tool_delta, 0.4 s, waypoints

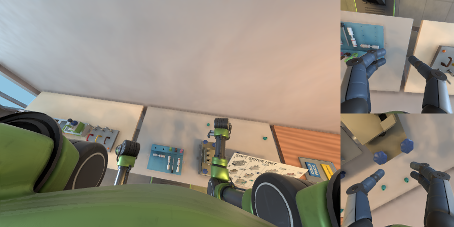R 334 842 278, -13 98 13, -81 -18 55, 56, tips 0 -37 146, 12 35 147, -12 37 147. L -263 784 146, 0 100 0, -99 0 16, 48, tips 0 33 145, 12 -32 146, -12 -32 147. Base. Camera 1022, 0 86 51, 100 0 0

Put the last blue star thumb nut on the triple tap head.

R457395513513493540488t500504500i500497500m500496500 L500500500500500500500t500500500i500500500m500500500 B500500500
